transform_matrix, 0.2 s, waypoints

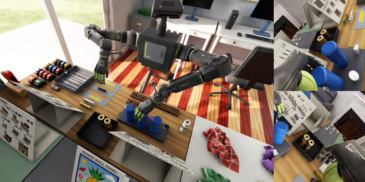R 430 -211 268, 0 -1 -100, 97 26 0, 52, tips 15 13 124, 21 80 126, 4 81 125, -12 81 122, -28 83 109. L 487 112 163, 0 1 -100, -74 67 1, 51, tips 16 -15 124, 21 -81 125, 4 -81 125, -13 -74 122, -27 -88 110. Base. Camera 964 272 891, -63 -28 -72, -46 89 5
right matrix: -0.262 0.965 0.005 0.430 0.965 0.262 -0.010 -0.211 -0.010 0.002 -1.000 0.268; gripper: 0.052; thumb: 0.015 0.013 0.124; index: 0.021 0.080 0.126; middle: 0.004 0.081 0.125; ring: -0.012 0.081 0.122; little: -0.028 0.083 0.109
left matrix: -0.675 -0.738 -0.005 0.487 -0.738 0.675 0.005 0.112 0.000 0.007 -1.000 0.163; gripper: 0.051; thumb: 0.016 -0.015 0.124; index: 0.021 -0.081 0.125; middle: 0.004 -0.081 0.125; ring: -0.013 -0.074 0.122; little: -0.027 -0.088 0.110
base: 0.000 0.000 0.000

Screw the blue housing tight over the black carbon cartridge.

right matrix: -0.268 0.963 0.000 0.430 0.963 0.268 -0.008 -0.211 -0.008 -0.002 -1.000 0.267; ring: -0.012 0.080 0.122
left matrix: -0.889 -0.458 0.001 0.488 -0.458 0.889 0.001 0.114 -0.001 0.001 -1.000 0.161; gripper: 0.036; thumb: 0.017 -0.052 0.113; index: 0.020 -0.059 0.121; middle: 0.005 -0.067 0.122; ring: -0.012 -0.072 0.121; little: -0.028 -0.089 0.110
